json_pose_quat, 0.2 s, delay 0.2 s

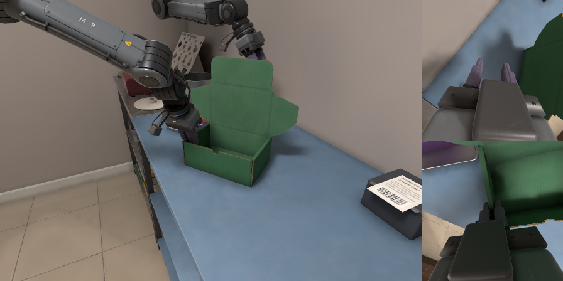R 327 42 68, -11 36 -93, 96 28 0, 13. L 352 339 234, 50 15 -85, 24 -97 -3, 44. Base. Camera 846 -349 425, -65 59 -48, 68 73 -2
{"right": {"position": [0.327, 0.042, 0.068], "rotation": [0.154, -0.587, -0.786, -0.114], "gripper": 0.013}, "left": {"position": [0.352, 0.339, 0.234], "rotation": [0.049, -0.956, -0.111, -0.268], "gripper": 0.044}, "base": [0.000, 0.000, 0.000]}

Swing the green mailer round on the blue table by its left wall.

{"right": {"position": [0.323, 0.064, 0.068], "rotation": [0.139, -0.678, -0.710, -0.131], "gripper": 0.000}, "left": {"position": [0.352, 0.340, 0.234]}}
